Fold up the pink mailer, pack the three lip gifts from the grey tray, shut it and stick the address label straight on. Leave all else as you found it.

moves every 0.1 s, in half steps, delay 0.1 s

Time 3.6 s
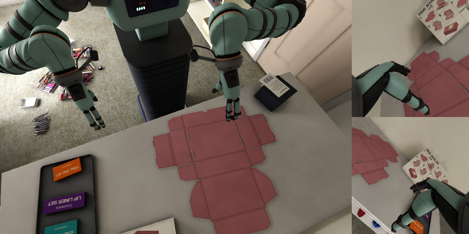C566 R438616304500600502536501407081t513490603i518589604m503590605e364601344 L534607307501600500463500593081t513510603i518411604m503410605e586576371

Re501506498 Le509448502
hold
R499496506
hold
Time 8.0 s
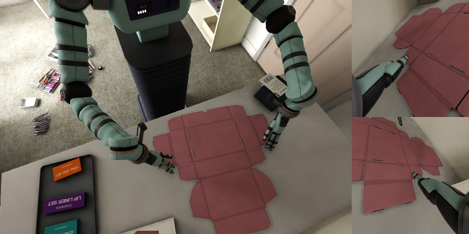C566 R479660279489595529580526446024t547587563i522619583m503628586e412621328 L593661308481595525496474596024t546413562i522382584m503372586e594598392

Ri500500499
hold
hold
Ri500500499 L499494502
R499494502i500500499 L497492503
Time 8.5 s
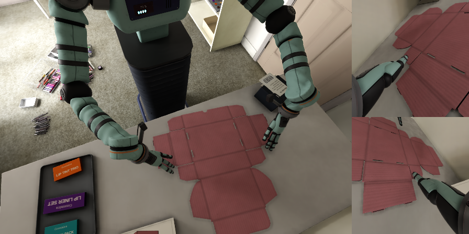C566 R479660279489595529580526445023t547587563i522617585m503628586e412621328 L593661308482595525496474597024t546413562i522381584m503372586e594598392

Ri501503496
hold
L499496502
Ri500503496
hold
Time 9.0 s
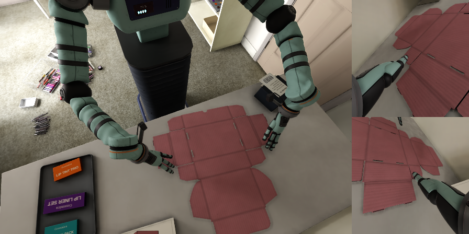C566 R479660279489595529580526445023t547587563i522618585m503628586e411621328 L593660308482595525496474597024t546413562i522381584m503372586e594598392

R498500500 L499500502
R496502501 L499502502
R499504502 L499504502
R499506502 L499506502i500499499
R498506500 L499508502
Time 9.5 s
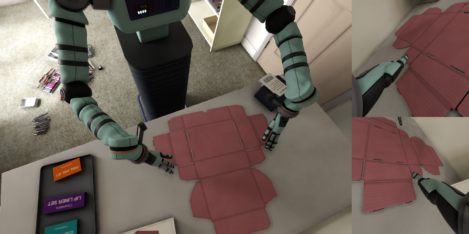C566 R479661279489595529580526445023t547587563i522618585m503628586e412622328 L593661308481595525496474597024t546413562i522381584m503372586e594599392

R498506500 L499508502i500498498
R500508500 L499508502
R498508500 L499508502
R498506500 L498506500i500499499
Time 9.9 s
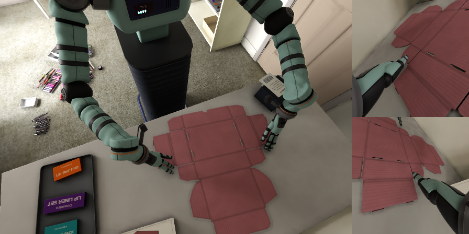C566 R479663279489595529580526445023t547587563i522618585m503628586e412622328 L593664309482595525496474597025t546413562i522379582m503372586e593600392

R499506502 L498506500
R499508502 L499508502
R498508500 L499508502
R500506500 L499508502
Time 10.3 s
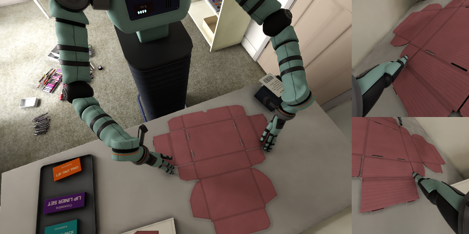C566 R479666279489595529580526445023t547587563i522618585m503629585e412623329 L593666308482595524496475597026t546413562i522379581m504371585e592601391

R500496502 L499496502m500501501
Rm500500501
Lm500502502
hold
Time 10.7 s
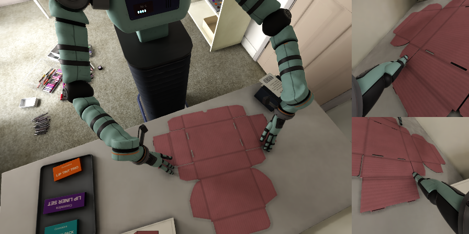C566 R479666279489595528580526445024t547587563i522618585m503629585e412623329 L593666308482595524496475597026t546413562i522379581m504370585e593601391

Rm500499501
hold
R499498502 L497498505m499502502
R498498509500496500500m501500500 L492498510502504501500
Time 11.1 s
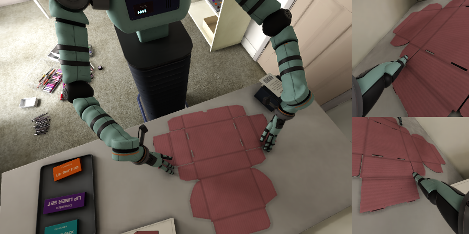C566 R479666279489595528580526445024t547587563i522618585m503629585e412623329 L593666309482595524496475597026t546413562i522379581m504371584e593601392

R495500515502492500500m500499501 L488498519502510501500m500502503
R490500519502488501500 L481498525502514500500
R482500519500486502500 L476498528502518500500
R473498517500486500500m501498502 L472500531502520500500
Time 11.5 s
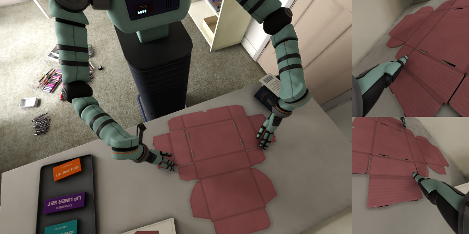C566 R477666282486595528584526452024t547587563i522618585m503631584e410623330 L589666313484595526505474596026t546413562i522379581m502369584e594601395

R464498513500486500500m501497503 L471498532502520501500m502504505
R458498512502486501500 L469498532502522501500
R455498511502486501500m500498503 L467498533502524501500m502505505
R452498513500486500500m500497503 L465500535502524501500m503504505
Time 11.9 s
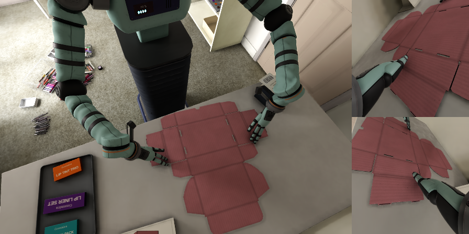C566 R469666284484595526589526461024t547587563i522618585m504630584e403623332 L583666320488595528520474595026t546413562i522379581m502370584e596602400

R452498515500486500500 L468500536502526500500
R453498517500488502500 L468500538502526500500m503504504
R456500523502492501500m500497503 L468498540502526501500m502506506
R461500528m499498502 L469498544502524501500m502504504
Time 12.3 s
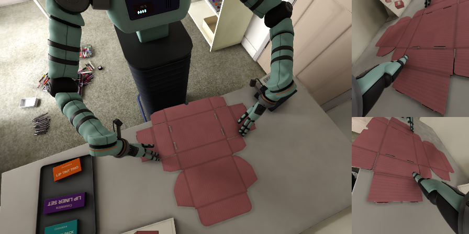C566 R459666288482595525592525469023t547587563i522618585m504629585e395623335 L576666327494595529537475589025t546413562i522379581m503372587e598602405

R464498529 L468500547504518501500m502503502
R468498530500500502500m499498503 L468502549504512499500m502501500
R474498531e477506524 L469502551m502501500
R480498529 L472500548m503501499
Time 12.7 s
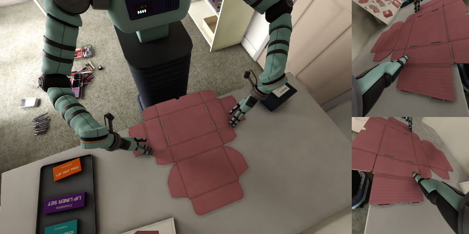C566 R452666294482595524592526469024t547587563i522618585m503629585e387623341 L570665337497595530545475586025t546413562i522379581m503373588e600601412

R486498528m501497504 L475500543504502501500m503501499
R490498525 L482500537m502501499
R491498521 L487500532m502501498
R493498514 L491500525m502500497
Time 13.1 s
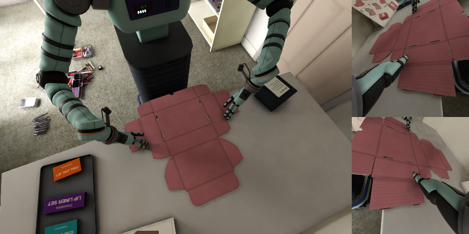C566 R449666299482595524592526469024t547587563i522618584m503629586e383623344 L566665344496595530545475585025t546413562i522379581m504371587e602600417

R496498511m502497503 L493498516m501501497
Rm502497503 L496498509m500502499
Lm500500498
Rm502498502 Lm499500501
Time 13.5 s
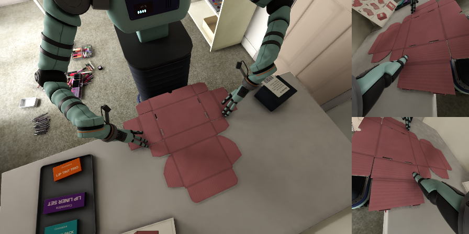C566 R449665300482595524592526469023t547587563i522618584m504628586e382623345 L565666346496595531546474585024t546413562i522379581m505373584e602600419

Lm499499502
hold
Lm499500502
Rm501499501
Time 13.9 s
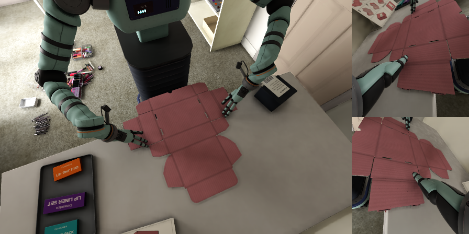C566 R449666300482595525592526469024t547587563i522618584m504628586e382623345 L565665346496595531546474585025t546413562i522379581m504372586e602599418

L500500500m499501502
hold
Lm499500501
Rm500499501 Lm498500500
hold
R497496495497498503500 L500492500499502494500m498503503
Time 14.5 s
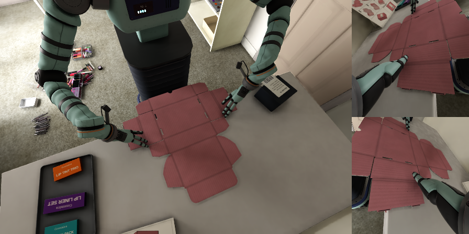C566 R449666300481595525592526469024t547587563i522618584m504629586e383623345 L565666346496595531546474585025t546413562i522379581m504372587e602600419

R496490484489496505500 L502486500495504487500m498499499
R495486472484494504500 L493480504490506486500m498498497
R497486462482492500500m500501500 L478476509485510489500m500497496
R504492446484492492500 L459480518485512497500m501500499
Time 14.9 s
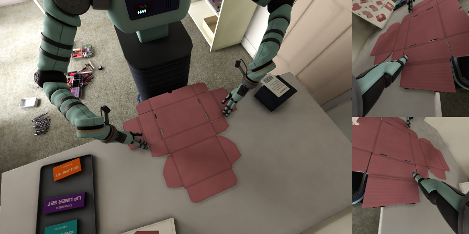C566 R448664295479596516592525470023t547587563i522618584m504628587e383623343 L564663346505597525547476585024t546413562i522379581m502373588e603598420

R511498432490492484500m499501499 L440486526485514506500m501500500
R517508426495490479500e549510474 L427490530487518513500m501500500
R525516424500490473500 L419496531488520519500m501497496
R534524428502488473500 L415506532489520521500
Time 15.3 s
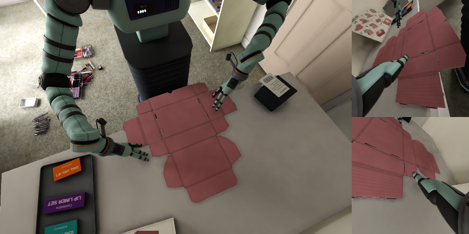C566 R452665280491599509596511476024t547587563i522618584m503629586e393624337 L550660351502599514558488581023t546413562i522379581m503375590e602601425

R540526435502488473500 L415514532489520523500
R539524448503488477500 L417524530491520523500m500497496
R534520461502490481500 L421534529493520522500
R522512478499494488500 L432538524494518520500
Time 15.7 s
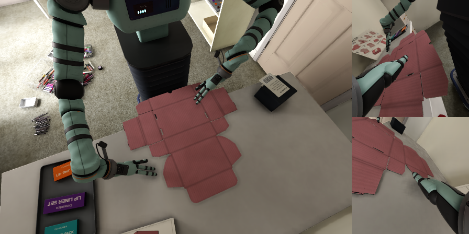C566 R460671267509599513599493485024t547587563i522618584m503629586e409621328 L532665357487599507570504571024t546413562i522379581m504374590e597611427

L447536519495514515500
L466530512496508509500
R499496502 L485524508
L497518503
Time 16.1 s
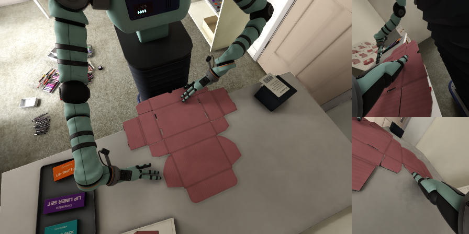C566 R463672265512598513599490486024t547587563i522618584m503629586e410621327 L521673360478597505575514564024t546413562i522379581m504374589e593617428

L498514500500500500500m500498497
L500512500m499498497
L500512502
L499508502m499498497
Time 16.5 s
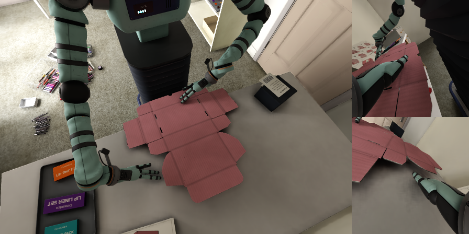C566 R463672265512598513599490486024t547587563i522618584m503629586e411621327 L521676360478597504575514564025t546413562i522379581m504372587e592618428

L498506500m499499497
L500504500m500499496
hold
Lm499501499
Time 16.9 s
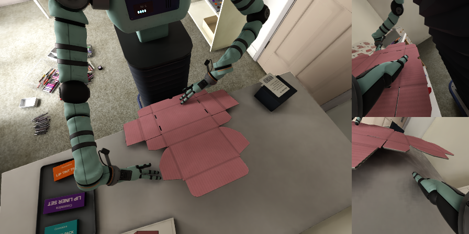C566 R463672265512598513599490486024t547587563i522618584m503629586e410621327 L521677360478597504575514564026t546413562i522379581m504371585e591619428

Lm499500498
Lm498501500
Lm498501501
R509502504499498494500 Lm497502502
